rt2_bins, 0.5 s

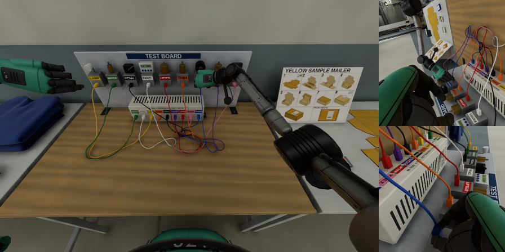R 735 -57 205, 78 5 -62, -7 100 0, 2, tips 16 35 124, 16 59 125, 7 45 63, -10 43 56, -22 41 51. L 491 358 350, 83 -27 -49, 34 94 6, 12, tips 16 -28 124, 15 -65 126, 6 -43 74, -10 -40 66, -21 -39 59. Base. Head 0 43. Camera 109 0 567, 69 0 -73, 0 -100 0

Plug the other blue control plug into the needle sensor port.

0 130 127 128 127 128 128 255 128 128 128 128 128 128 128 128 128 128 128 128 128 128 128 128 128 128 128 128 128 224 128 128 128 128 128 128 128 128 128 128 128 128 128 128 128 128 128 128 128 128
